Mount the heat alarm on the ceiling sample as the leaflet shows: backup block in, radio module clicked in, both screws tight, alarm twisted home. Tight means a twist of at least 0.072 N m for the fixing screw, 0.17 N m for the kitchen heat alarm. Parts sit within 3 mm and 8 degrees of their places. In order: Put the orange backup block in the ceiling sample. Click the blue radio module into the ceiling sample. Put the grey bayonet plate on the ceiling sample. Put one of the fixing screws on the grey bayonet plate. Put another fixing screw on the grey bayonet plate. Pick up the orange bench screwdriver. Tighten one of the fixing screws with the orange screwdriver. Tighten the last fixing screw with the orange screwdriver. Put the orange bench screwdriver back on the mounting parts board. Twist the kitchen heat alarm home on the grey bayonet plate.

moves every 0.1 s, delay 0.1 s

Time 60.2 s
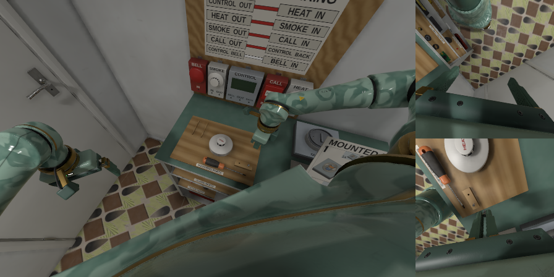C557 R558636333500600500553500585008e617547308 L417619289500600500407500462110e385584227

R556500529500496500500
R557500529500496500500
R557500528501496500500
R558499523501496500500
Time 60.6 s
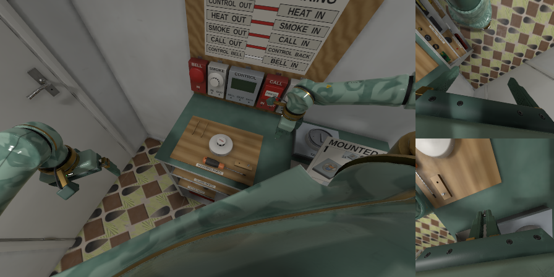C557 R579636344500600499549501587008e622543301 L417619289500600500407500462110e385584227

R560499516500496500500
R561499508500495499500
R561500502501495499500
R562500497501496500500
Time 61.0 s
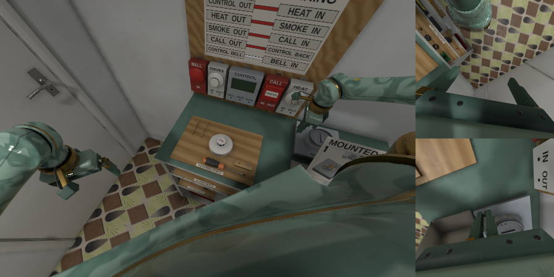C557 R609636349500600500542500591008e628540292 L417619289500600500407500462110e385584227

R562499495500496500500
R560500494500496500500
R556502495500496500500
R545506496500497499500
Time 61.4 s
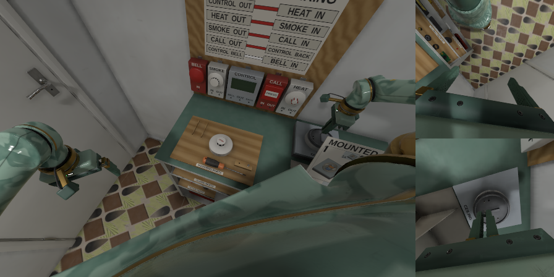C557 R632636347499600500537500593008e629538289 L417619289500600500407500462110e385584227

R532510497501498499500
R518513498
R508513499500499499500
R502510499
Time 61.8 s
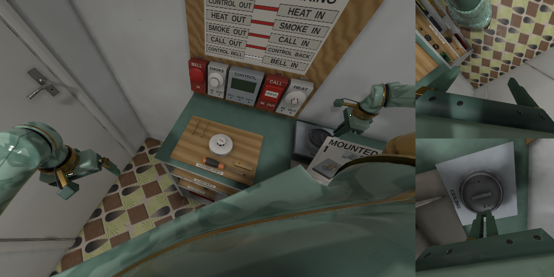C557 R644640346500600501535500594008e628540291 L417619289500600500407500462110e385584227

R500506499
R499503500
hold
hold
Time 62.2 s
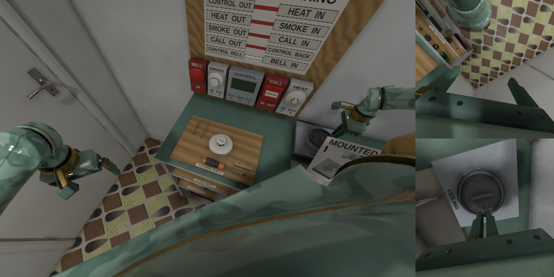C557 R644643346500600500534500594008e627542293 L417619289500600500407500462110e385584227

hold
R501502499
R501505498
R500506499
R500506500
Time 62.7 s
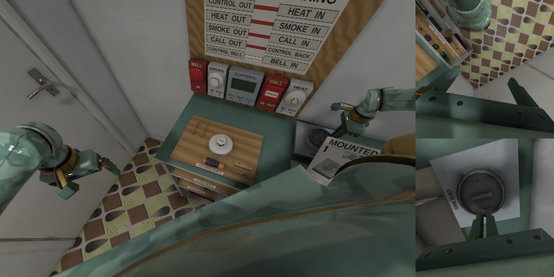C557 R644645346500600500535500594008e627542293 L417619289500600500407500462110e385584227

R500504500
hold
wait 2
R500501499
R500504499
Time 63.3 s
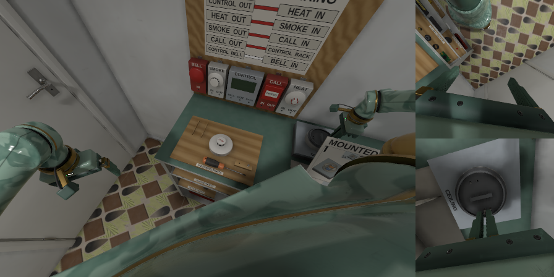C557 R644646346500600500534500594008e626543294 L417619289500600500407500462110e385584227

R500505499
R500504500
R500504500
R500505500
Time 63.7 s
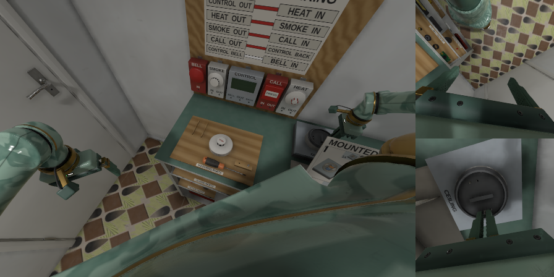C557 R644648346500600500535500594008e626545295 L417619289500600500407500462110e385584227

R500505500
R500504500
R500502499
hold
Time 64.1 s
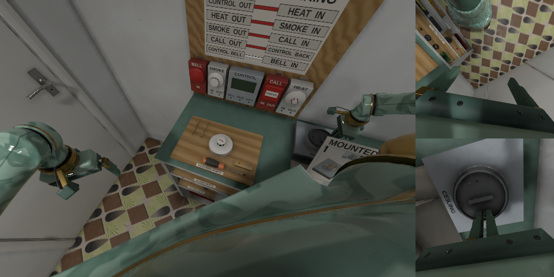C557 R644650346500600500534500594008e625546296 L417619289500600500407500462110e385584227

hold
hold
R500500500500500500510
R500500500500500500507
hold
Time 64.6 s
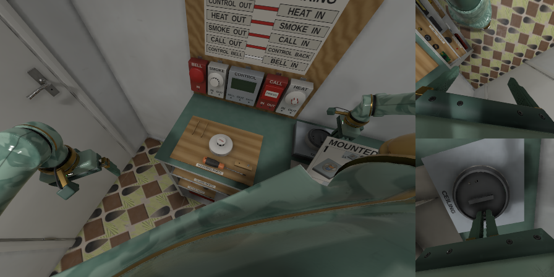C557 R644650346500600500534500594017e625546296 L417619289500600500407500462110e385584227

hold
R500496500
R500491500
R497485500
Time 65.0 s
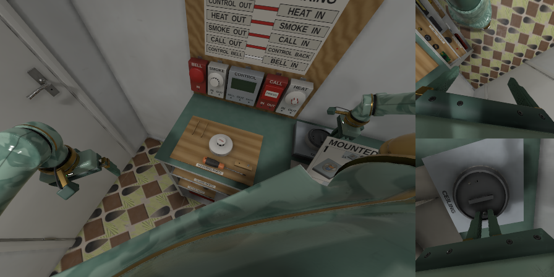C557 R644649346500600500534500594015e625545296 L417619289500600500407500462110e385584227

R491479500
R481477501500500500509
R468480501
R456486502
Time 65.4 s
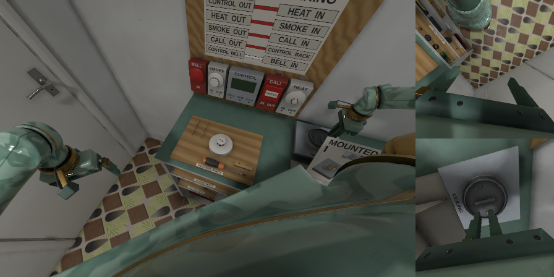C557 R638641346501600500534499594024e628541291 L417619289500600500407500462110e385584227

R445493503
R439498503
R438500503
R438500502
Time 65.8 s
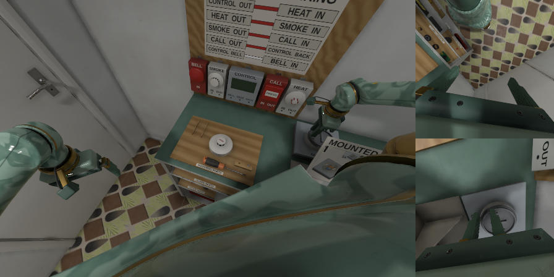C557 R611638348501600500534499594024e628540292 L417619289500600500407500462110e385584227

R437500502
R439500498
R441500493
R446500483
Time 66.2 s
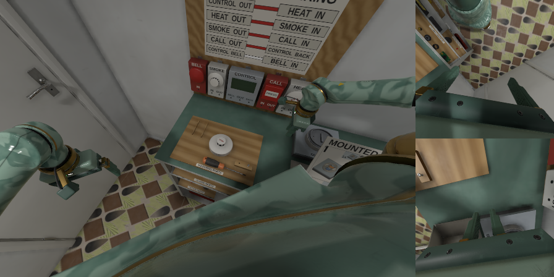C557 R588638348500600500534499594024e624543298 L417619289500600500407500462110e385584227

R450501473e491504513
R454504465e491505512
R457508460
R462514458
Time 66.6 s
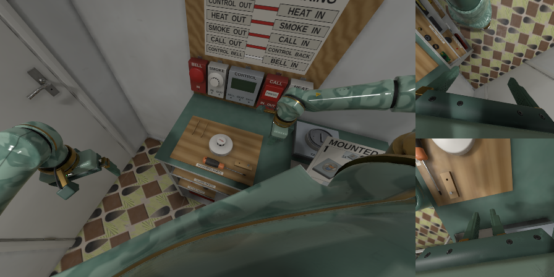C557 R564640333500600501534499594024e619547305 L417619289500600500407500462110e385583227

R467518462
R473520470
R480519479
R488515487
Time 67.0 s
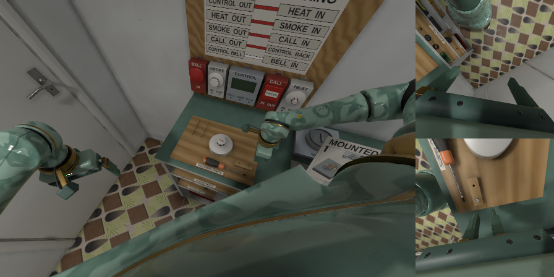C557 R553647321500600500535500594024e614553309 L417619289500600500407500462110e385583227

R495510493
R499506497
hold
hold
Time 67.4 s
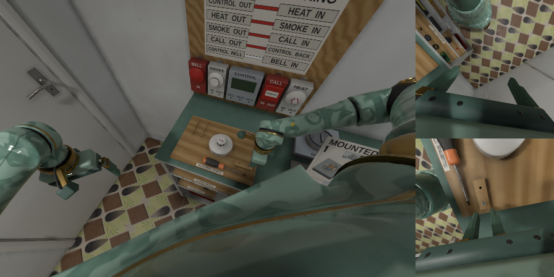C557 R550651318500600500535500594024e611558311 L417619289500600500407500462110e385583227

hold
R498502500
R496506501
R495511502
R496515502
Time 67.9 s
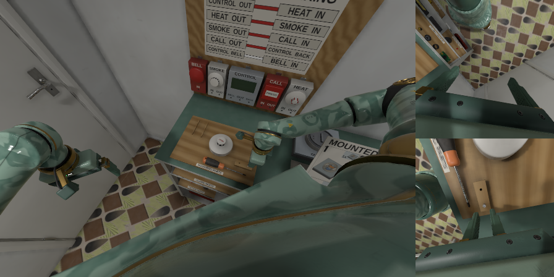C557 R549653319500600500535500594024e610559312 L417619289500600500407500462110e385583227

R496516501
R498515501
R499512500
R500507500
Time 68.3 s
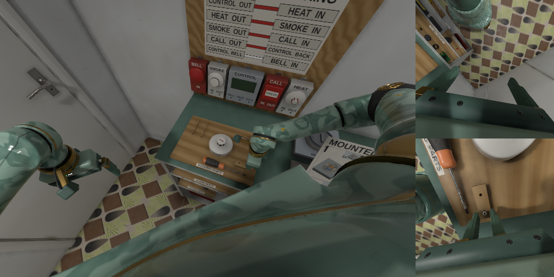C557 R548661320500600500535500594024e606563313 L417619289500600500407500462110e385583227

R500503499
hold
hold
R500499500500500500476
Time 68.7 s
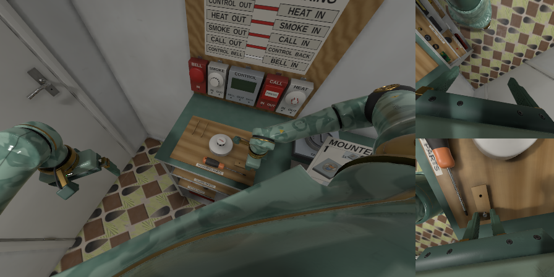C557 R548661319500600500534500594024e606564313 L417619289500600500407500462110e385583227

hold
hold
R500500500
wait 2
R500494500
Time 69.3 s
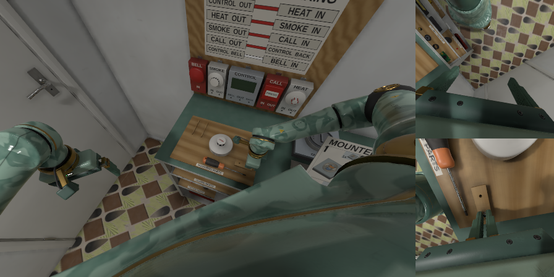C557 R548661320500600500535500594008e606564313 L417619289500600500407500462110e385583227

R500486500
R500474500
R501464500
R504458503
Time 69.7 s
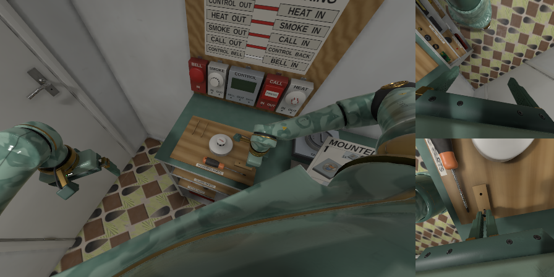C557 R548653320500600500534500594008e610559312 L417619289500600500407500462110e385583227

R509458508
R519466516
R530477524
R540488532
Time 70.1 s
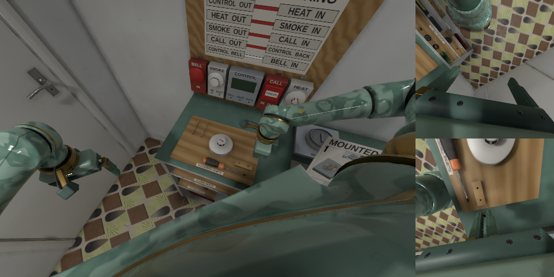C557 R554637325500600500534500594008e618549307 L417619289500600500407500462110e385583227

R547495538
R552499537
R555500533
R558500525
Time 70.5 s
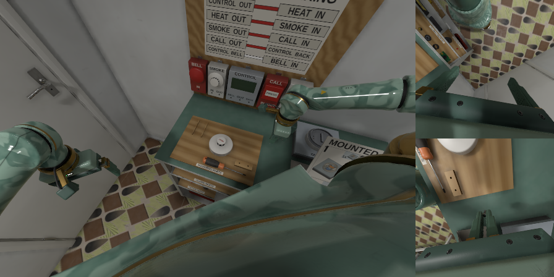C557 R572635338500600500534500594008e622545301 L417619289500600500407500462110e385583227

R561499519
R564499514
R564500512
R562501510
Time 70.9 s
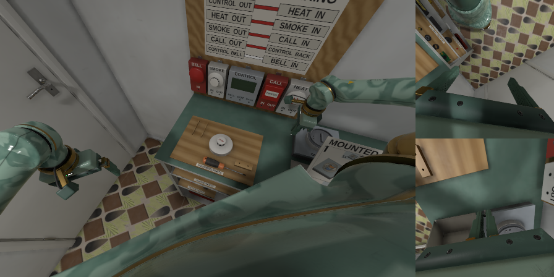C557 R602635348500600500535500594008e627540293 L417619289500600500407500462110e385583227

R558502509500500500500
R548505508
R535510505
R520513503
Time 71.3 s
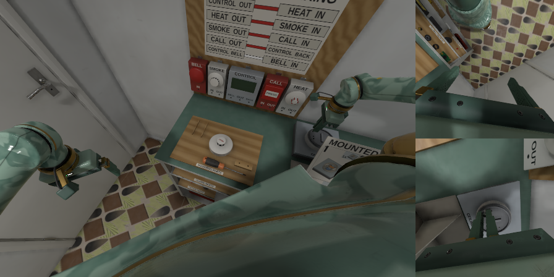C557 R623637351499600500535501594008e628540292 L417619289500600500407500462110e385583227

R509513501
R503510500
R500507500
hold
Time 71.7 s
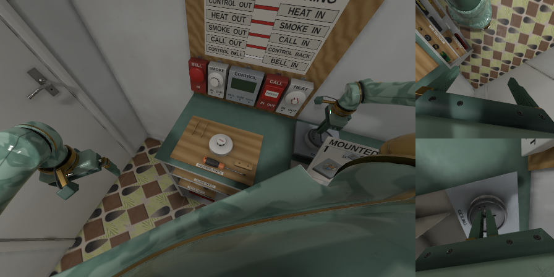C557 R628642352500600500535500594008e626542295 L417619289500600500407500462110e385583227

hold
hold
hold
R499502500
R499505500500501500500
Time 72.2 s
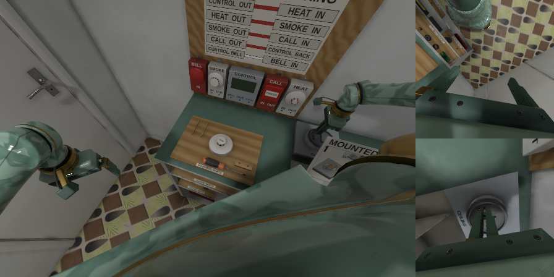C557 R628643352500600500534500594008e626543295 L417619289500600500407500462110e385583227

R499506499
R500506499
R500504500
hold
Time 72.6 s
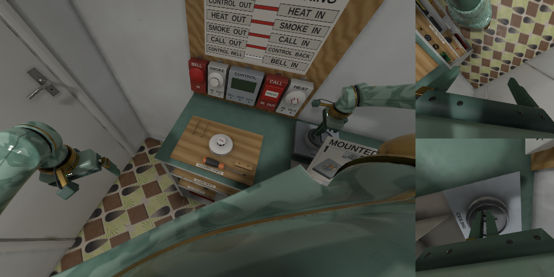C557 R628646352500600500535500594008e625544296 L417619289500600500407500462110e385583227

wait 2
R500500499
R500502500
R500504500
R500505500
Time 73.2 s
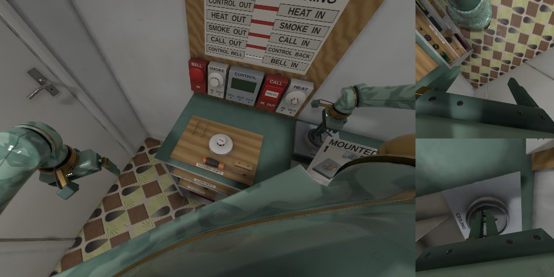C557 R628646352500600500535500594008e625545297 L417619289500600500407500462110e385583227

R500505499
R500505499
R500505500
R500504500
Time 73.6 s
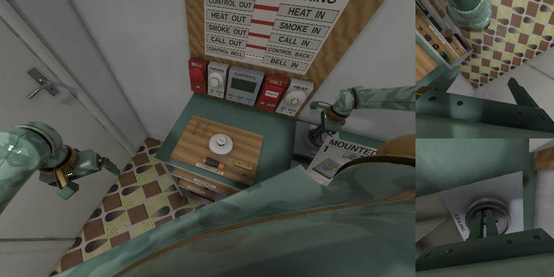C557 R628649352500600500535500594008e624546298 L417619289500600500407500462110e385583227

R500503500
hold
hold
hold
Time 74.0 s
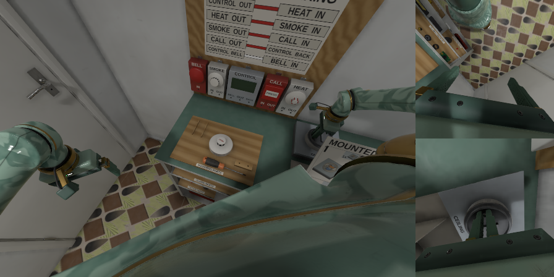C557 R628650352500600500535500594008e624547298 L417619289500600500407500462110e385583227

R500499500500500500510
R500500500500500500507
hold
hold
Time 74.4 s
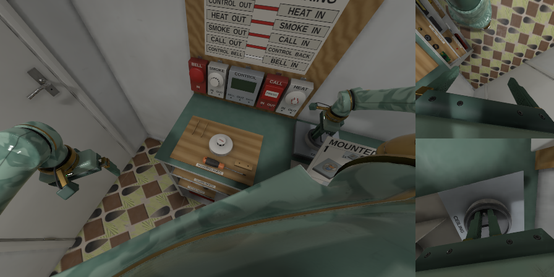C557 R628650352500600500535500594015e624547298 L417619289500600500407500462110e385583227

R500497499 L502501500500502500500
R500493499 L505502502500505500500
R500487500 L510505504500511500460
R500481500 L517509507500517500460e509508511
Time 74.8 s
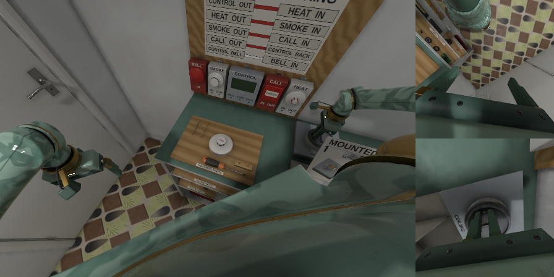C557 R628648352500600500535500594015e624546298 L419619290500600500405500467110e385584228

R498474500 L523513510500524500460e513510514
R494468501 L527515512500530500486e520515516
R488465502500500500540 L530517513500533500500e525519516
R481465502500500500540 L532518513500533500500e523514517
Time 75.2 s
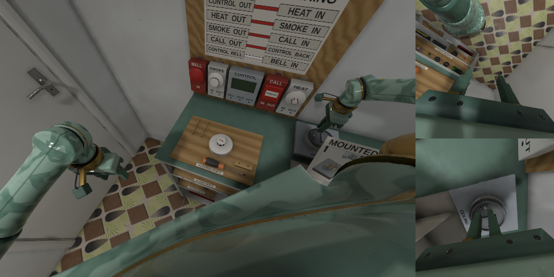C557 R626636352500600500535500594015e627541293 L429626294500600500400500506056e391589234

R472465504500500500540 L532517514501533500500e523513517
R464466505499500500511 L532517514501534499500e527515515
R460468506 L532518513500534499500e531516513
R458468506 L532517513500534500500e532514512
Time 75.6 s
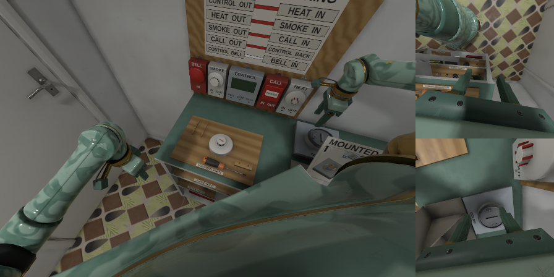C557 R614621354500600500535500594062e629537289 L443633300500600500416501554056e402595241

R457468506 L532517514501534500500
R457468506 L532518514501534500500
R458469506 L532518513501534500500
R458469506 L532517513501533499500
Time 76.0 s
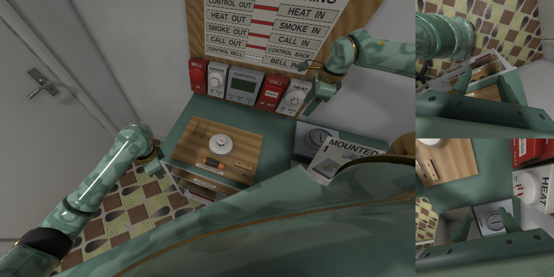C557 R595607357500600500535500594062e627537293 L457641306500600499453501588056e416600247

R462471505 L529515513501531499500
R468476504 L524513511501527500500
R476482503 L519510508501520500500
R484488502 L513507505501513500500
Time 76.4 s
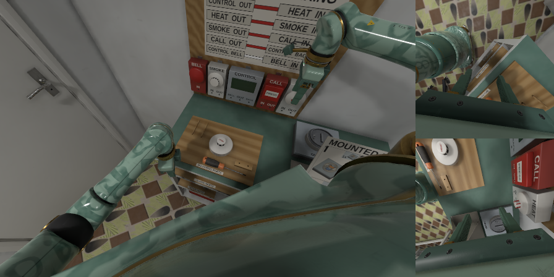C557 R579595359500600500535500594062e623539301 L469648312500600500498500600056e427600254

R491493501 L507504503500508500500
R496497500
hold
hold
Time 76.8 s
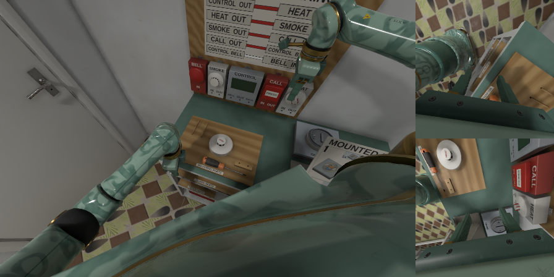C557 R577594359500600500535500594062e622539303 L471649313500600499505501600056e428600255

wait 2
B500500499
B499496490
B498491475
B496485459
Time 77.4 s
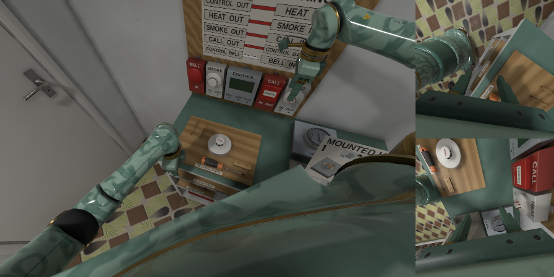C557 R577593359500600500535500594062e621539304 L472649313500600500505500600056e428600254

L503499500 B495480445
B494477437
B493476435
B494478440
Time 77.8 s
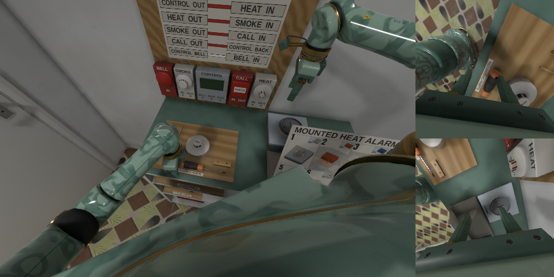C557 R577594359500600500535500594062e621539302 L471649313500600499505501600056e428600255

B495482450
B496487464
B498493481
L498500499501500499500
